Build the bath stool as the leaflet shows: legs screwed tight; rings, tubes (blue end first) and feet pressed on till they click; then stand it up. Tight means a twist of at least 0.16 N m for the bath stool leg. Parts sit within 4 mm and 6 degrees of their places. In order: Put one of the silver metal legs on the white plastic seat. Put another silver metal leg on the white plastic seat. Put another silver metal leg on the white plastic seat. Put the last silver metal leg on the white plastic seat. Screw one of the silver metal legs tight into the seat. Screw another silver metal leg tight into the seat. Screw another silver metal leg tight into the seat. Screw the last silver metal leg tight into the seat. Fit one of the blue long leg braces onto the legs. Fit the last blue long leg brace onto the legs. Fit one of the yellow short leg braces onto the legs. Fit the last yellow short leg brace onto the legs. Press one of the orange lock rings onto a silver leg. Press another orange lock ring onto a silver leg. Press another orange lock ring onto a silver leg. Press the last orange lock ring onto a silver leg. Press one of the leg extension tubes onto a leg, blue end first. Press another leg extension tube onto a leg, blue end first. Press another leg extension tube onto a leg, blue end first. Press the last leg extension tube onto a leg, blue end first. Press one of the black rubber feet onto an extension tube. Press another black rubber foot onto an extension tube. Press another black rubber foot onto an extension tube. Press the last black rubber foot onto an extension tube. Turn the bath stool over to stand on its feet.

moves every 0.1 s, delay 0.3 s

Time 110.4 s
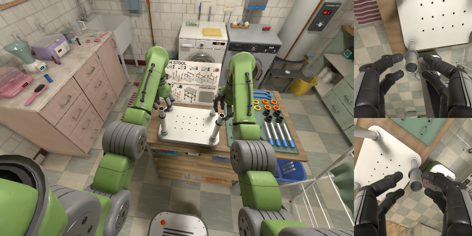C552 R556634363500600500545500410034t519475646i518525647m482528647r482475647e553599291 L482634373500600500595500468035t518526647i518475647m482475647r482525647e464590300 E508552

hold
hold
hold
hold
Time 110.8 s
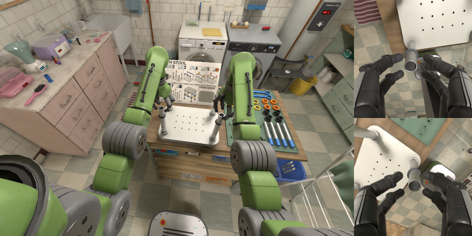C552 R556634363500600500545500410034t519475646i518525647m482526647r482475647e552599291 L481634373500600500595500468035t518526647i518475647m482475647r482525647e464590300 E508552

hold
hold
R497498496500507500500 L497498497500494500500
R496499495500512500500 L495499497500488500500
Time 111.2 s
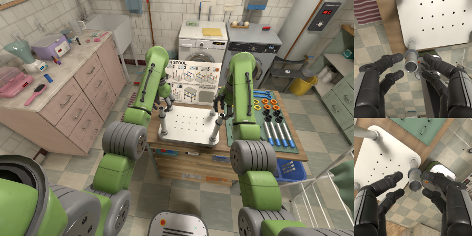C552 R556634363500600500545500410034t519475647i518525647m482526647r482475647e552599291 L481634373500600500595500468035t518526647i518475647m482475647r482525647e464590300 E508552

R496508495501511500500e498501495 L496508497501489500500
R497518496501507500500e499506494 L497518497501493500500
R499525497500503500500e499512496 L499525498e499509500
R500527499 L500527499500499500500
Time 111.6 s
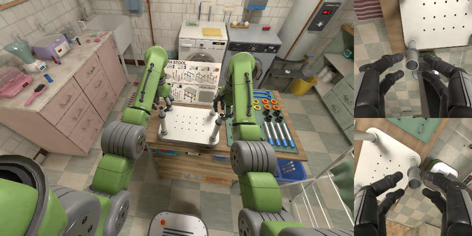C552 R555634362500600500536500407034t519475646i518525647m482526647r482475647e552598290 L480634373500600500597500477035t518526647i518475647m482475647r482525647e464589299 E508552

R501526500 L500525499
R500522499t500503500i500497500m500497500r500503500 L500522498t500496500i500503500m500503500r500497500
R500512498t500505500i500494500m500495500r500506500 L500512498t500494500i500505500m500505500r500494500
Rm500495500 L500504498t500494500i500505500m500505500
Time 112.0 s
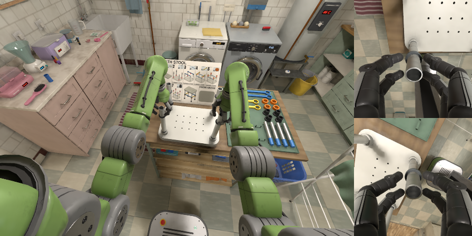C552 R554643362500600500530500405034t519475646i518525647m482526647r482475647e552602288 L480643373500600500599500483035t518526647i518475647m482475647r482525647e463593298 E508552

Rt500505500i500494500m500495500r500506500 Lt500494500i500505500m500505500r500494500
Rt500505500i500497500m500495500r500506500 Lt500499500i500505500m500505500r500494500
Rt500505500i500500499m500495500r500506500 L499499499i500505500m500505500r500494500
Rt500501500i500498499m500499500r500502499 Li500501500m500506500r500499500
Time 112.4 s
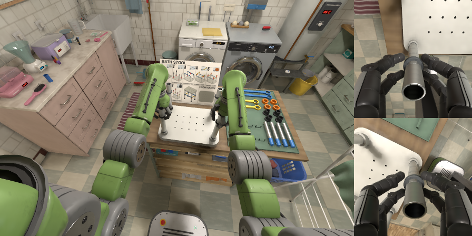C552 R554650362500600500530500405026t519479646i518521647m482522647r482479647e552607287 L480650372500600500599500483026t518521647i518478647m482479647r482521647e463597297 E508552

Rt500503499i500491498m500494498r500506498 Lt500495499i500503499m500503499r500495498
Rt500505497i500487496m500490496r500508496 Lt500491497i500508497m500507497r500489496
Rt500504498i500490497m500492497r500507497 Li500507497m500505497r500490496
R499499499500504500500t500504498 L499499499500504500500m500506498
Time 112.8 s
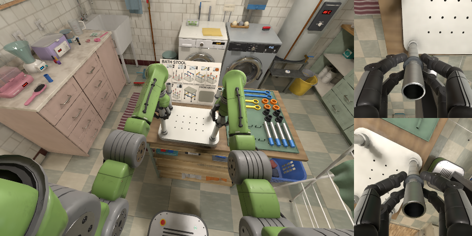C552 R554649362500600500530500405022t519483647i518521647m482519647r482483647e552607287 L480649372500600500599500483023t518520647i518482647m482483647r482519648e463597297 E508552

R499499499500525500500 L499499499500525500500i500508497m500507497r500490496
R499499499500547499500t500505499 L499499499500547500500t500493498i500509497m500508497
R499499499500558499500m500493498r500507498 L499499499500557500500i500510497m500509497r500489496
R499499499501559500500t500506498i500491497m500492497r500508497 L499499499500559500500
R499499499501559500500i500490497m500491497r500509497 L499499499500559500500
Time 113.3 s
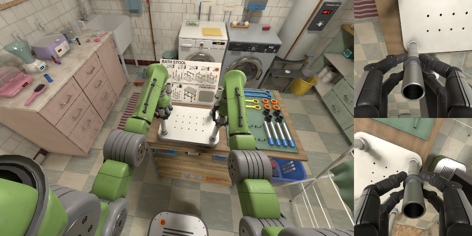C552 R554650362500600500515500401019t519483646i518518647m482518646r482484646e551606287 L480650372500600500595500468020t518518647i518482646m482483646r482517647e463597297 E508552

R499499499500559500500 L500499499500559500500t499493497m500508497
R499499499500559500500 L500499499500559500500
R499499499500559500500 L499499499500559500500
R499499499500559500500 L499499498500560500500
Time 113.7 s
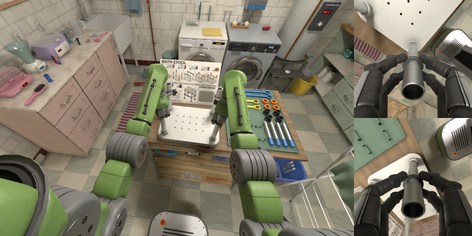C552 R554650362500600500433500426019t519483646i518518647m482517646r482484646e551601285 L480650372500600500536500407019t519517647i518482646m482484646r482516646e463601298 E508552

R499499499500559500500 L499499498500560500500
R499499499500559500500 L500499498500559500500
R499499499500559499500 L500499499500559500500
R499499499501560499500 L499499499500559500500
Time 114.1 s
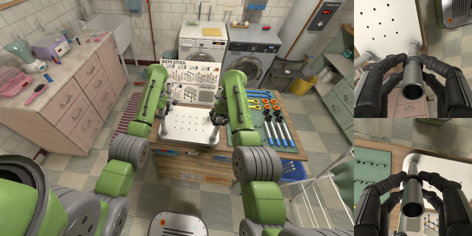C552 R554650362500600500400500505019t519482646i518517646m482517646r482484646e551596285 L480650372500600500450500413019t519517646i518482646m482484646r482516646e463605298 E508552

R499499499501560500500e500496501 L499499498500559501500e501501503
R499499499501559500500 L499499498500559501500
R499499499500559500500e500499502 L499499498500559500500e501498502
R498499499500559500500 L499499498500559500500
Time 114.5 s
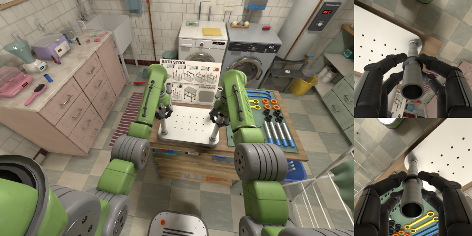C552 R554650362500600500451500587018t519482646i518517646m482516646r482483646e551590284 L480650372500600500400500496019t519517646i518482647m482484646r482516646e463609299 E508552

R498499499501559500500 L499499498500560500500
R498499499501559500500 L499499498500560500500
R498499499500559500500e500524503 L499499498500559500500e500496500
R498499499500560500500 L498499498500559500500e500492499
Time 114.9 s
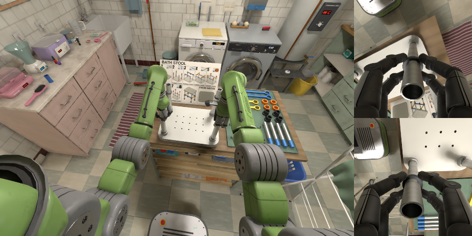C552 R554651362500600499527501596018t519482646i518517646m482516646r482483646e551591284 L480651372500600500426500567019t519517646i518482646m482484646r482516646e463610300 E508552

R498499499501555499500e500515503 L498499498500555500500e500495501
R498499500500534499500 L498499499501534500500
R499499499500512500500 L499499498501512500500
R499499500 L499499499
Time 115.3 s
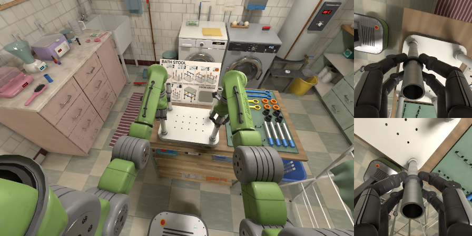C552 R554651361499600500592501539018t519483646i518517646m482517646r482483646e551595284 L480651372500600499507501600019t519518646i518482646m482484646r482516646e463610300 E508552

hold
Rt499505498i501494498m501494498r501507498 Lt500495499i501508497m501506498r501493498
Rt500502499i500498499m500498499r500502499 Lt500498499i500503499m500502499r500498499
Rt500499500i500501500m500501500r500499500 Lt500501500i500499500m500499500r500501500
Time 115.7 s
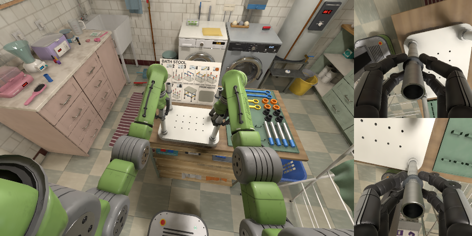C552 R554650362500600500600500509018t519483646i518517646m482517646r482484646e551596285 L480650372500600500537500593019t519518646i518482646m482484646r482516646e463609300 E508552

Rt500498500i500501500m500501500 Lt500501500m500499500r500501500
Rt500498500i500501500m500501500r500498500 Lt500502500i500498500m500498500r500501500
Rt500497500i500502500m500502500r500497500 Lt500502500i500497500m500497500r500502500
Rt500494500i500506500m500505500r500493500 Lt500506500i500494500m500493500r500507500
Ri500507500m500507500r500493500 Lm500492500r500508500
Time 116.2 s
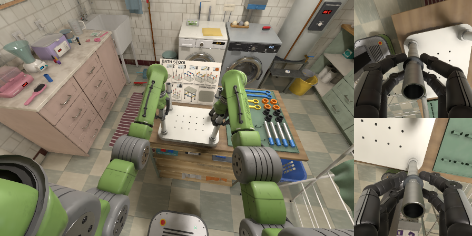C552 R554650362500600500600500509021t519482646i518519647m482519646r482482646e551596285 L480650372500600500537500593022t519519647i518481647m482483646r482518647e464609300 E508552

Ri500505500m500507500 Li500496500r500506500
Rm500503500r500498500 Lm500497500r500502500
R500500498500496500500t499499501 L500499498500496500500
R500500498500475500500m500499500 L500499498500475500500
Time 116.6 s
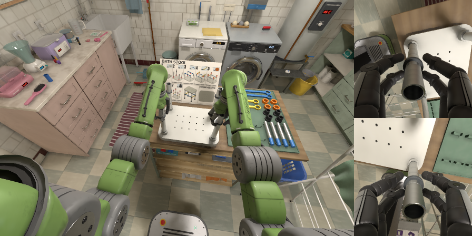C552 R554650362500600500600500509033t519476646i518525647m482525646r482475647e552596285 L480650372500600500537500593033t519525647i518476647m482476646r482525647e464609299 E508552

R500499498500453500500 L500499499500453500500
R500499499500443500500m500499500 L500499499500443500500
R500499499500441501500 L500499499500441500500
R500499499500441501500 L500499499500441500500
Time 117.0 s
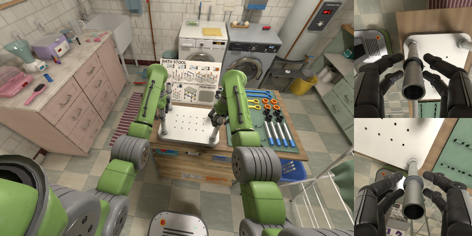C552 R554650362500600500594500534035t518475647i518526647m482526647r482474647e552597285 L480650372500600500512500599035t519526647i518475647m482474646r482526647e464608299 E508552

R500500499500441500500e501503503 L499499499500441500500e500492500
R500500499500441500500 L499500498500441500500
R499499499500441500500 L500500498500441500500
R500499499500441500500 L500499499500441500500
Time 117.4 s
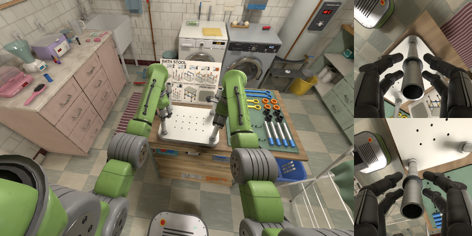C552 R554650362500600500532500595035t518475647i518526647m482526646r482474647e552601285 L480650372500600500430500572035t519526647i518475647m482474646r482526647e463602298 E508552

R500499498500441500500 L500498499500442500500
R500500498500441500500e500504502 L500499499500442500500e500495501
R500500499500441500500 L500499499500441500500
R500499499499441500500 L500499499500440500500
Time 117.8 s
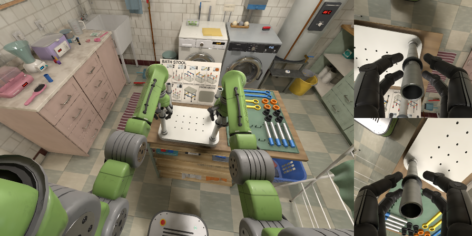C552 R554650362500600500446500584035t518475647i518526647m482526646r482474647e552604286 L480650372500600500400500490035t519526647i518475647m482474646r482526647e463599298 E508552

R500499499500441500500 L499499498500441500500
R499499499500441500500 L499500498501441500500
R500499498500441500500 L500499499501441500500
R500499499500441500500 L500499499500441500500
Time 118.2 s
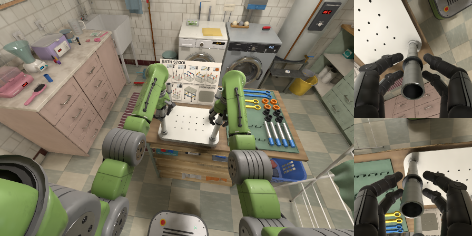C552 R554650362500600500401500511035t518475647i518526647m482526646r482474647e552606287 L480650372500600499445500416035t519526647i518475647m482474646r482526647e463595297 E508552

R500500499500441500500 L500499499500441500500
R499499499500441500500 L500499499500441500500
R500499499500441500500e499493499 L500499498500441500500e500521502
R500499499500441500500e500487498 L500499498501441500500
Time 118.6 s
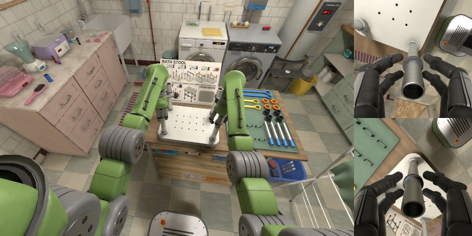C552 R554650362500600500429500429035t518475647i518526647m482526646r482474647e552610288 L480650372500600500531500405035t519526647i518475647m482474646r482526647e463590297 E508552

R500499498500445500500t500504500i500497500m500497500r500503500e500493500 L499500498501445500500t499497500i500503500m500502500r500497500e500511502
R499499498500466500500t500506500i500494500m500495500r500505500 L500499499500466500500t499495500i500505500m500504500r500495500
R500500498500488500500t500506500r500505500 L500501498500488500500t500495500r500495500
Rt500506500i500494500m500495500r500505500 Lt500495500i500505500m500504500r500495500
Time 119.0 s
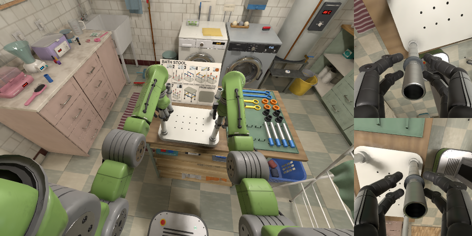C552 R554651362500600500520500402034t518475647i518525647m482525646r482475647e552609287 L480651372500600501596500473034t519525647i518475647m482474646r482525647e463596297 E508552

Rt500506500i500499500m500495500r500505500 L500499499500500500500t500495500i500505500m500504500r500495500
Rt500506499m500495500r500505500 Lt500495500i500505500m500504500r500495500
Rt500501499m500501500r500505500 Lt500500499i500505500m500504501r500494500
Rr500505500 Lt500501499i500500499m500504500r500500499
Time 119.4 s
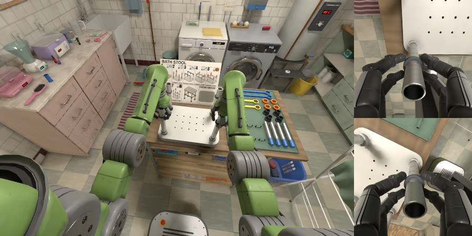C552 R554650362500600500530500405023t518482647i518521647m482521647r482480647e552609287 L480650372500600500599500483024t518520647i518480647m482478646r482520647e463596297 E508552

Rr500505500 Li500500499m500505500r500500499
Rt500505499i500494498m500493498r500504498 Lt500496499i500505498m500503499r500494498
Rt500508497i500488496m500487496r500508496 Lt500492498i500510497m500506497r500487496
Rt500508497i500487496m500487496r500508496 Lm500506497
R500499498500504500500 L500499498500504500500m500507497
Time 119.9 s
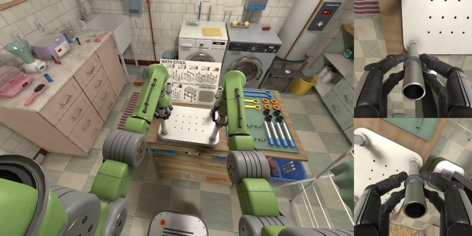C552 R554650362500600500530500405022t518483646i518522647m482521647r482485647e552609287 L480650372500600500599500483022t518520646i518482647m482482647r482519647e463596297 E508552

R499499498500524500500t500507498i500490497m500490497r500508497e500499502 L499499499500525500500r500490497e500499502
R499499499500547500500 L499499499500547500500t500496499i500508498m500506498r500492497
R499499499500557500500 L499499498500557500500t500495499r500491497
R499499498500559500500 L499499498500559500500i500509498m500507498r500490497
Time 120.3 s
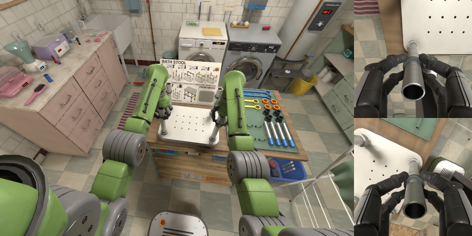C552 R554650362500600500528500404018t519485646i518519646m482518646r482485646e551609287 L480650372500600500598500481018t519517646i518483646m482483646r482517647e463596297 E508552

R499499498500559499500 L499500499500559500500t499494498i500511496m500508497r500489496
R499499499500560499500 L499500499500559500500i500512496m500509497
R498499499500559500500 L499500498500559500500
R498499499501559500500 L499499499500560500500t500494498i500511496
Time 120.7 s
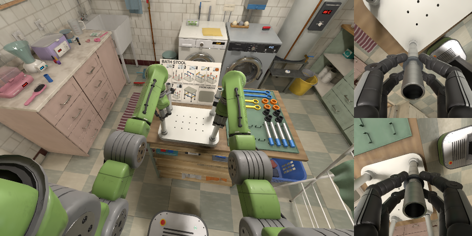C552 R554650362500600500442500418018t519485647i518519646m482518646r482485646e551604286 L480650372500600500546500411018t519517647i518483647m482483646r482517647e463600297 E508552

R498499499501559500500 L499499499500559500500
R498499499500559500500 L499500499500559500500
R498499500500559500500 L499500499500559500500
R498499500501560500500 L499500498500560500500
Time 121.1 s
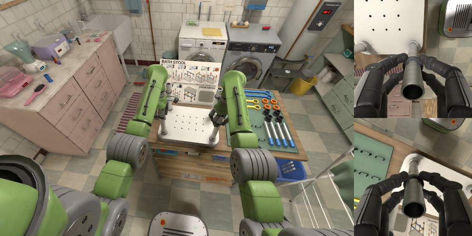C552 R554650362500600500401500483018t519485647i518519646m482517646r482485646e551600285 L480650372500600500470500405017t519517646i518483647m482483646r482516646e463602298 E508552

R498499500501559500500i500492497m500493498r500510496 L499500498500559500500
R498499500501559500500 L499500499500559501500
R498499500501559500500 L499500499500559501500
R498499500501559500500 L499500498500559500500e501504503
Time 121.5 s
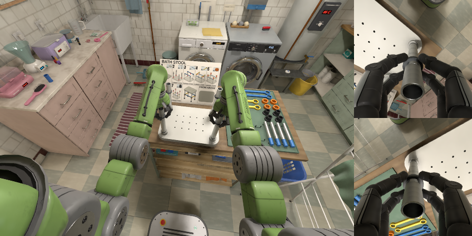C552 R554651362500600500425501567018t519484647i518518646m482517646r482484646e551595285 L480650372501600500407501464017t519516646i518483647m482483646r482516646e463606299 E508552

R498499500500559500500 L499500498500559500500
R498499500501559500500 L499500499500559500500
R499499500501559500500t499508497i501494498m501493498e500524503 L499500499500559500500e500498501
R499499500501559500500 L499500498500559500500e500494499
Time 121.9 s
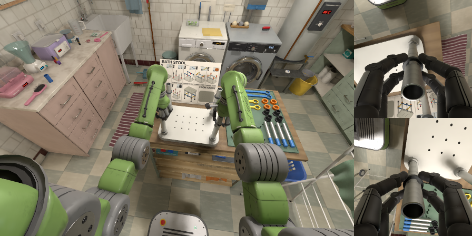C552 R554651362500600500505500600017t519484647i518518646m482517646r482484646e551591284 L480651373500600500413500550017t519516646i518483646m482483646r482516646e463610300 E508552

R499499501501560500500 L499499498500559500500
R499500501500556500500e500493502 L499500499500555500500e500500501
R499499500500535500500 L499500499500535500500
Ri501492498m501491497r501510497
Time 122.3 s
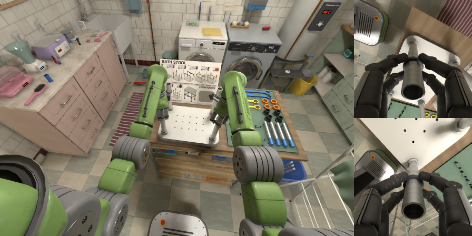C552 R554651362500600500581500559017t519485647i518518646m482518646r482485646e551595285 L480651373500600500484500599017t519517646i518484646m482484646r482517647e463610300 E508552

L499499499501502500500
hold
hold
Rt500506498i501494498m501493498r501507497 Lt499495498i501508498m501506498r501492498
